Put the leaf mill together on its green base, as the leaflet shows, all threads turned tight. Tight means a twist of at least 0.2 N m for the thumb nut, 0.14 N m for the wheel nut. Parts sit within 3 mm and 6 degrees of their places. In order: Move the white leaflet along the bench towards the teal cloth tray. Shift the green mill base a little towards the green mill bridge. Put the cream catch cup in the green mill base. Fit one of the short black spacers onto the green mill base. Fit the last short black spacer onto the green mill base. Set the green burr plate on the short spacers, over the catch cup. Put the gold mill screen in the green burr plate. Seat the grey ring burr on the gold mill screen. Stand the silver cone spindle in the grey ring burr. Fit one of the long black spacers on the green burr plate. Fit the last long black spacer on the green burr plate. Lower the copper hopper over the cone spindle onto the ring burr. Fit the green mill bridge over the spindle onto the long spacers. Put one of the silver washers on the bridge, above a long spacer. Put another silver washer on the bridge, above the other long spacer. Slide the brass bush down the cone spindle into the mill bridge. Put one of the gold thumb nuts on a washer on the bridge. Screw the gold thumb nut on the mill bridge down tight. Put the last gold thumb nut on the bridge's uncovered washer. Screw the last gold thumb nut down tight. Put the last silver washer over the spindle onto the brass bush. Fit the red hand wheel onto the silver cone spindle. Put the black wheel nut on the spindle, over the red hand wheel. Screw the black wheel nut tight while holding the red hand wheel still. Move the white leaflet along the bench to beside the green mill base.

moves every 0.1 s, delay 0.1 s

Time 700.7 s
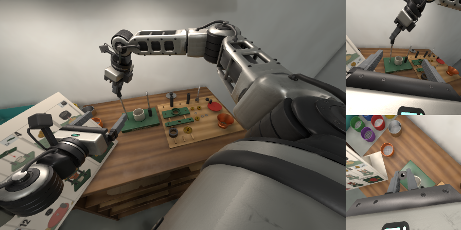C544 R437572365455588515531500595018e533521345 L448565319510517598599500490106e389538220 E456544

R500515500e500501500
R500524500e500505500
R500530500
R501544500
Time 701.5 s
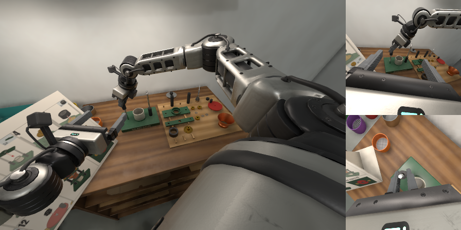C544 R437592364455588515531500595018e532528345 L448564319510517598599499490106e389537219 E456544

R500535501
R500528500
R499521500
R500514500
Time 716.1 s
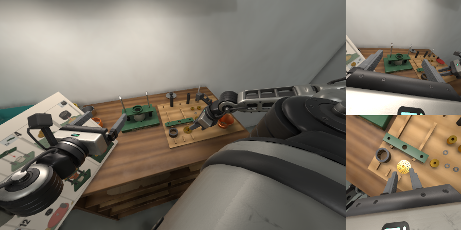C544 R524610346458587527552500585031e606534301 L448564319510517598599500490106e389538220 E456544

R500500500500504500500
R499500500500507500500
R498501499500511500500
R498501498500515500500
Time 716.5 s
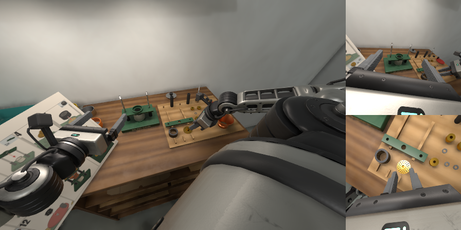C544 R524610346460587530559500581031e606535301 L448564319510517598599500490106e389538220 E456544

R498501498500516500500
R497503500500515500500e494501512
R496509503500511500500e489495521
R495514506500507500500e487492525
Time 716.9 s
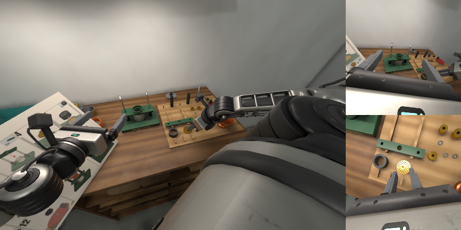C544 R522610346467586538574500567031e604536304 L448564319510517598599500490106e389538220 E456544

R494517507e485494525
R493517507e485496523
R495513506e488499516
R497507503e493499509
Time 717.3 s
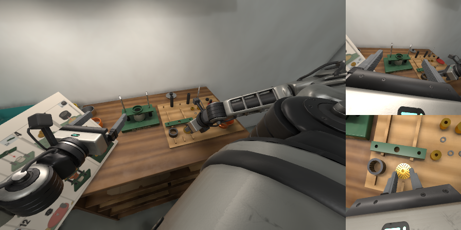C544 R520617349469586540578500562031e598533315 L448564319510517598599500490106e389538220 E456544

R499503501
hold
hold
R500500500500501500468
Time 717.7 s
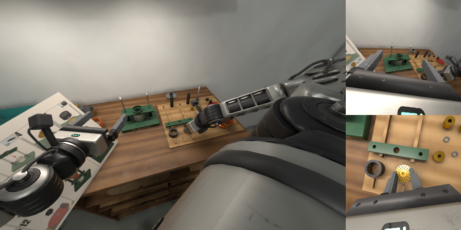C544 R519620349469586540578500562031e596533317 L448565319510517598599500490106e389538220 E456544

hold
hold
hold
R500498500
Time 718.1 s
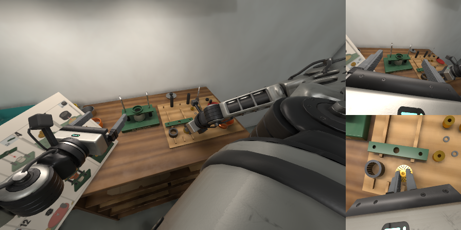C544 R519620349469586540579500562015e596533317 L448565319510517598599500490106e389538220 E456544

R500492500
R499484500e506496494
R494477501
R487474503499501500500
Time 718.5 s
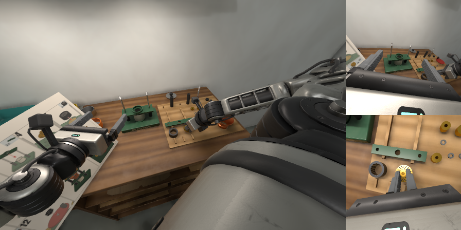C544 R519615349469586540579500562015e597533316 L448565319510517598599500490106e389538220 E456544

R476476507500502500500
R466481509500503500500
R457485511500504500500
R452487512500505500500
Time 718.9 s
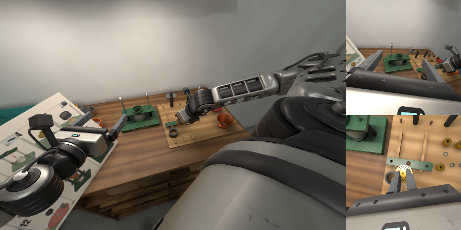C544 R507605353471587540581500559015e592533322 L448565319510517598599500490106e389538220 E456544

R450487513501505500500
R450487512501504500500
R451487512500504500500
R451487512500505501500
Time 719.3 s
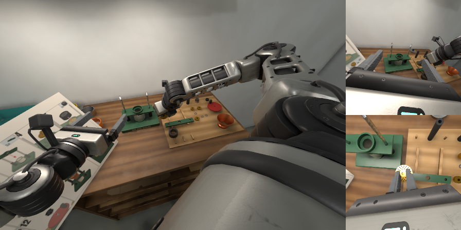C544 R485600358474587543585499553015e571531338 L448565319510517598599500490106e389538220 E456544

R451487512500505501500
R451488512500504500500
R454490513500504500500e451493506
R460494513501504500500
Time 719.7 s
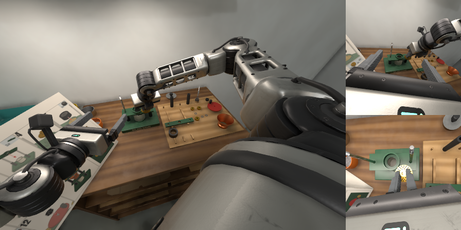C544 R461594364478587544589500546015e543528345 L448565319510517598599500490106e389538220 E456544

R473501513
R487508511
R496507507500500501500
R499503502
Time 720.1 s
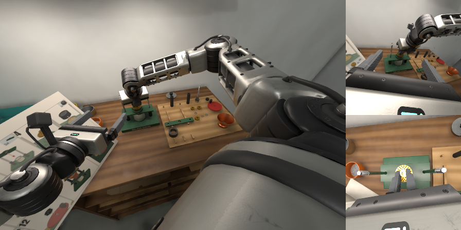C544 R453595369478587545590500544015e534529345 L448564319510517598599500490106e389538220 E456544

hold
hold
R501501500
R500503500
R500505500
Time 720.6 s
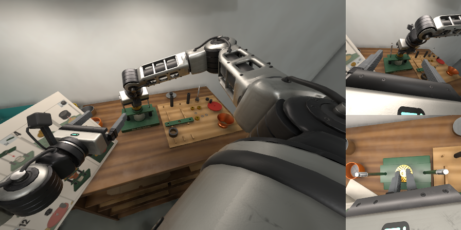C544 R453596369478587545590500544015e534529345 L448564319510517598599500490106e389538220 E456544

R500507500
R500506500
R500504500
hold
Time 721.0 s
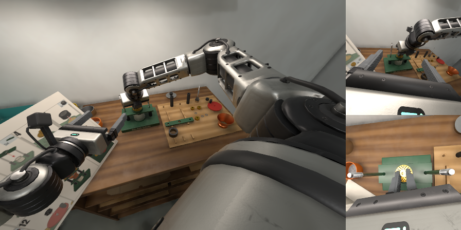C544 R453598369478587545590500544015e534530345 L448564319510517598599500490106e389538220 E456544

hold
hold
R500502500
R500504500
R500504500
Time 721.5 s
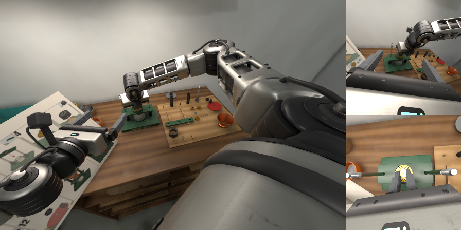C544 R453599369478587545590500544015e534530345 L448564319510517598599500490106e389538220 E456544

R500502500500500500511
hold
hold
hold
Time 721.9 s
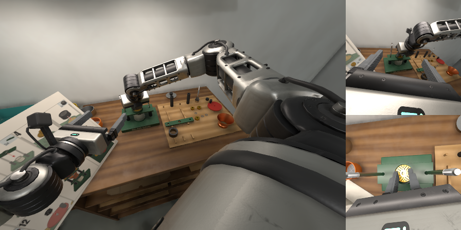C544 R453600369478587545590500544026e534531345 L448564319510517598599500490106e389538220 E456544

R501498500
R503491499
R507484496498499499538
R520491488494496497500
R535505481490494494500
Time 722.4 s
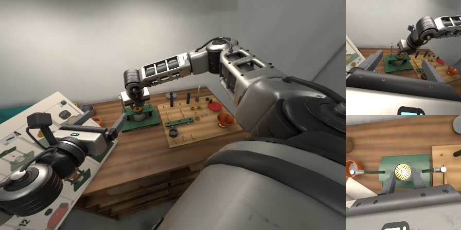C544 R457596366479589541589500546064e539529345 L448564319510517598599499490106e389538220 E456544

R543513477488493493500e536498497
R546516474487492492500e535499496
R547517473487491492500e535503495
R548517473487492491500e533504493
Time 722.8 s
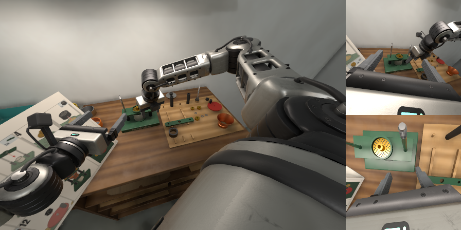C544 R474602357485596524583500555063e550529344 L448565319510517598599500490106e389538220 E456544

R549517474487492490500e530504492
R547516475488492490500e528501492
R538512479490493492500
R527508485493495494500
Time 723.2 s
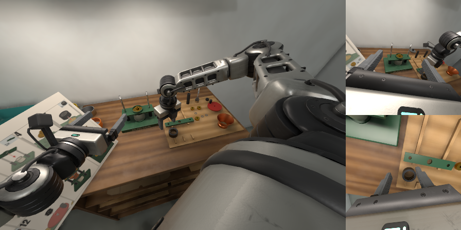C544 R495609346496600505576500565063e564531341 L448565319510517598599499490106e389538220 E456544

R515505493
hold
hold
hold
hold
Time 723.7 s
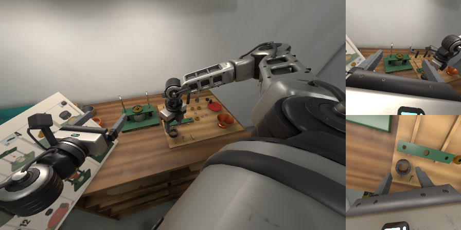C544 R500610343500600501574500567063e568531339 L448565319510517598599500490106e389538220 E456544

hold
R499501500
hold
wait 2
R500505500
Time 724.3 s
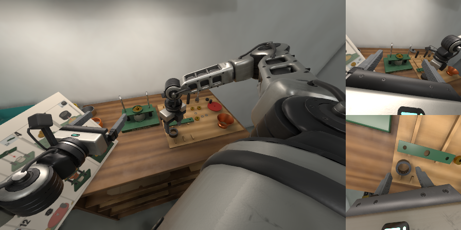C544 R500611343500600501574500567063e568531339 L448565319510517598599500490106e389538220 E456544

R500511500
R501517500499500500500
R501520501
R500516500
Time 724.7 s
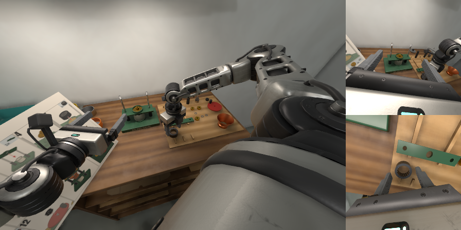C544 R500616343500600500574500567063e567532340 L448565319510517598599500490106e389538220 E456544

R499509500
R500503500
R500501500
R500500500500500500460
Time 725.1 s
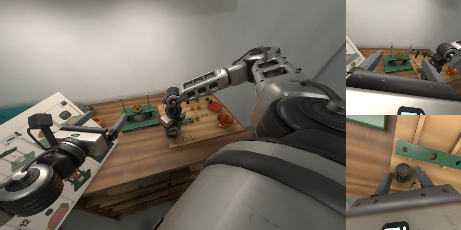C544 R500620343500600500574500567063e565534340 L448565319510517598599500490106e389538220 E456544

R500500500500500500460
R500500500500500500460
R500500500500500500490
R500498500500500500490
R499491500500500500490
R497483501500498500500
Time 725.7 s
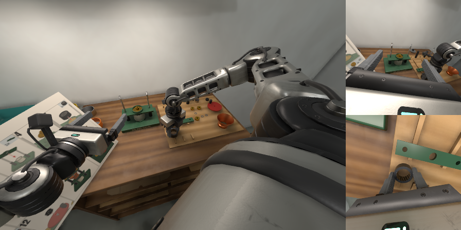C544 R500620343500600500574500567046e565534340 L448565319510517598599500490106e389538220 E456544

R489479503500494500500
R480478506500490500500
R472479509500487500500
R468481510500485500500
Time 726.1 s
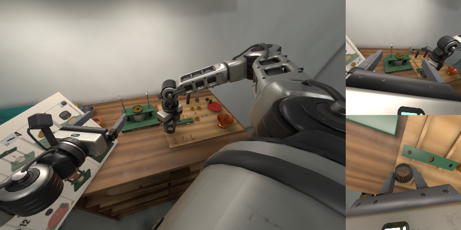C544 R495612344500600500568500574046e563532341 L448565319510517598599500490106e389538220 E456544

R467481510501484500500e469491507
R467481510501483500500
R467481511500483500500
R466482511500484500500
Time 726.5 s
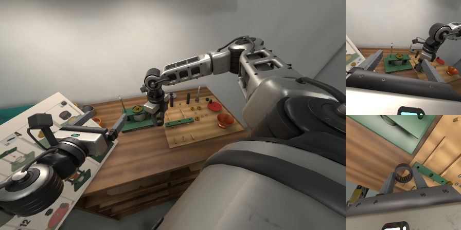C544 R479602349500600500545500589046e547528345 L448565319510517598599500490106e389538220 E456544

R466482510500484501500
R467482510500484501500
R471485512500485500500
R473488514501488500500
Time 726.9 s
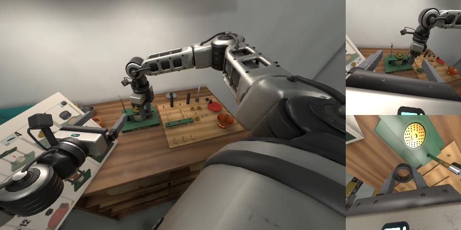C544 R466595354500600500525500597046e537526345 L448565319510517598599500490106e389538220 E456544

R478493516501491500500
R482498518500493500500
R486503520500495500500
R490505521
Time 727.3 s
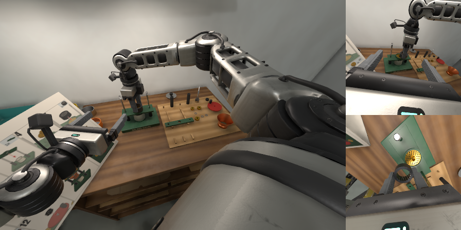C544 R456592362500600500508500600046e523527344 L448565319510517598599500490106e389538220 E456544

R494506518
R496505513
hold
hold
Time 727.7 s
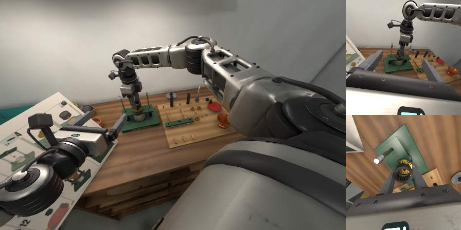C544 R453595368500600500508500600046e520529343 L448565319510517598599500490106e389538220 E456544

hold
hold
R500501501
R500503501
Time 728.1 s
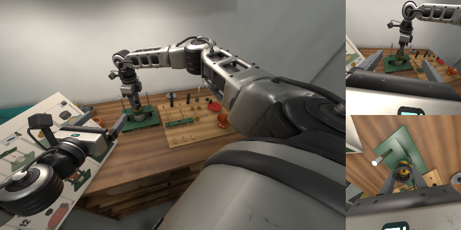C544 R453595369500600500508500600046e519529343 L448565319510517598599500490106e389538220 E456544

R500506500
R500507500
R500508500
R500508500
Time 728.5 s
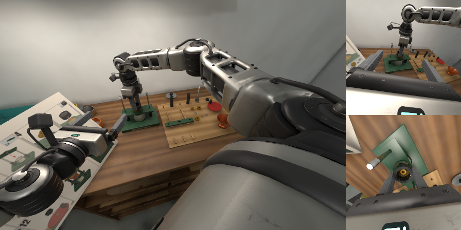C544 R453598369500600500508500600046e519530343 L448565319510517598599500490106e389538220 E456544

R500506500
R501504500500499500500
hold
hold
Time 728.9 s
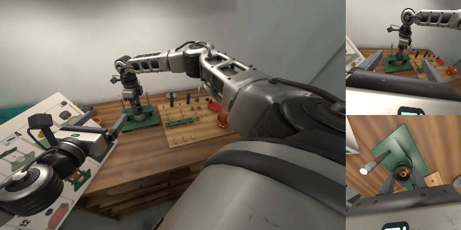C544 R453600369500600500507500600046e519531343 L448565319510517598599500490106e389538220 E456544

hold
R500501500500500500512
hold
hold
hold
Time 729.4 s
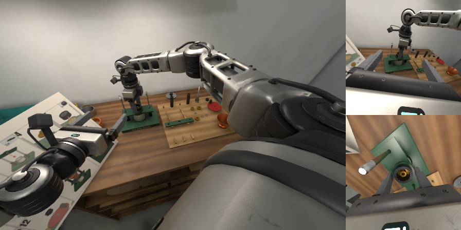C544 R453600369500600500507500600058e519531343 L448565319510517598599500490106e389538220 E456544

R500495500
R500488500
R500479500
R501470500500501500500
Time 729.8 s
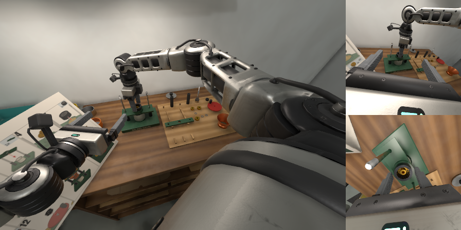C544 R453597369500600500507500600058e519530343 L448565319510517598599500490106e389538220 E456544

R504464502500502501500e507480501
R509464504500503502500
R518467506500506503472
R526470509500509505500
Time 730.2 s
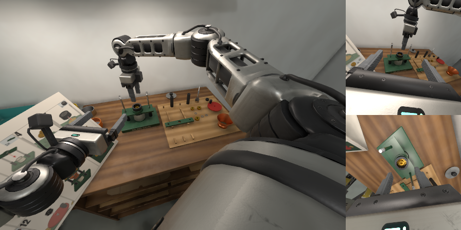C544 R456582370498600501511500599058e523523344 L448565319510517598599499490106e389538220 E456544

R532472513501511507500
R536476514502513507500
R539482515502514507500
R540488516502514507500
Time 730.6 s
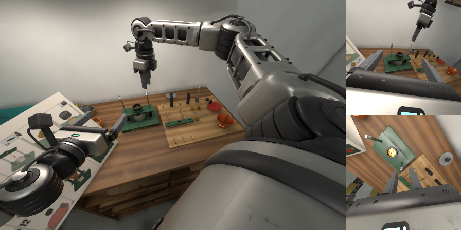C544 R473569376487599505531500595030e546519344 L448565319510517598599499490106e389538220 E456544

R540495516503514507500
R541502516503514507500
R541509517503515507500
R542516517504515507500
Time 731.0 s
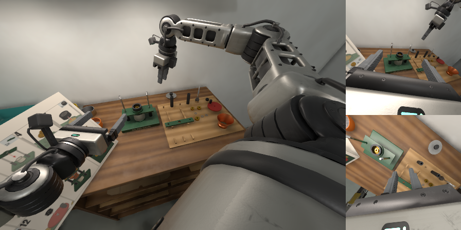C544 R489569383478597512549500587030e561521341 L448565319510517598599499490106e389538220 E456544

R542521517505514507500
R542522517505514506500
R543522518505515506500
R543522518506515506500
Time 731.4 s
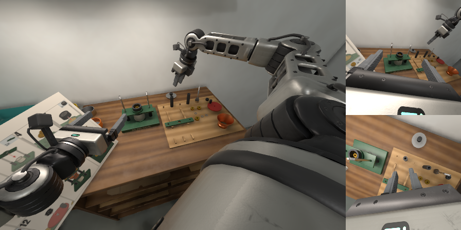C544 R507578390473593525567500574030e578527334 L448565319510517598599500490106e389538220 E456544

R543523517506514505500
R543523517507514505500
R544522518507515505500
R544522518507515505500
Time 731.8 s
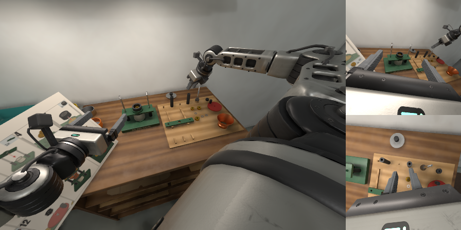C544 R529589399473587542584500555030e591531323 L448565319510517598599500490106e389538220 E456544

R539519516507513504500e511504486
R530515512505510502500e507504491
R518508507503506501500e503502495
R507503503e501501498
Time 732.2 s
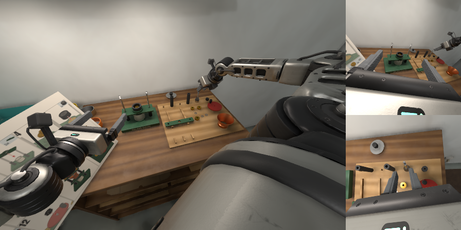C544 R542595404476582551591500542030e595532319 L448564319510517598599500490106e389538220 E456544

hold
hold
hold
R499505503
R497511506
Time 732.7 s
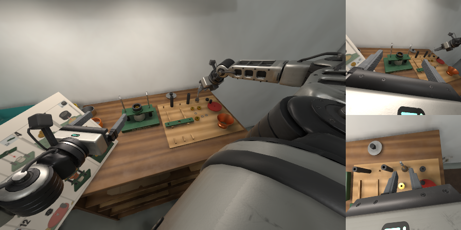C544 R543596405477582552591500541030e595533318 L448565319510517598599500490106e389538220 E456544

R495517509
R494521511
R495519511
R496515509
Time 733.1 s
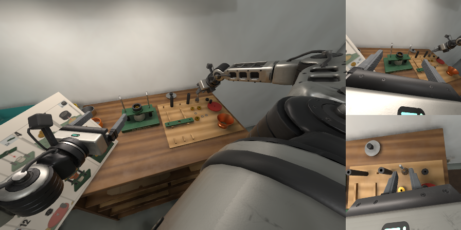C544 R541603409476582552591500541030e591532323 L448565319510517598599500490106e389538220 E456544

R497510506
R498506504
R499502502
hold
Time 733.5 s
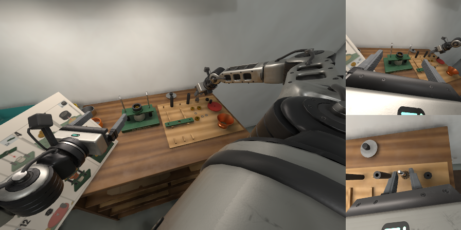C544 R540608412477582552591500541030e587532327 L448565319510517598599500490106e389538220 E456544

R500500500500501500470
hold
hold
hold
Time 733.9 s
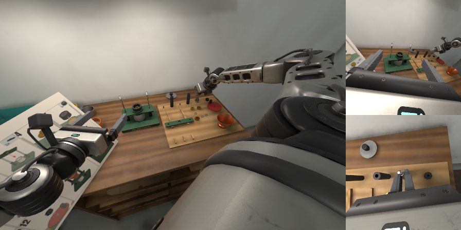C544 R539608412477582552592500540007e586532327 L448565319510517598599500490106e389538220 E456544

R500499499
R499491499500499500500
R496482497
R486478489500497500500
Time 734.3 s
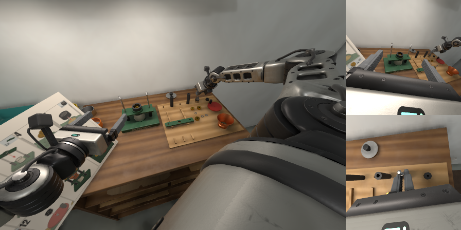C544 R539604411477582553591499541007e588532326 L448565319510517598599500490106e389538219 E456544

R473479480500494501500
R467481476500493500500
R462483473500492500500
R459484472500491501500
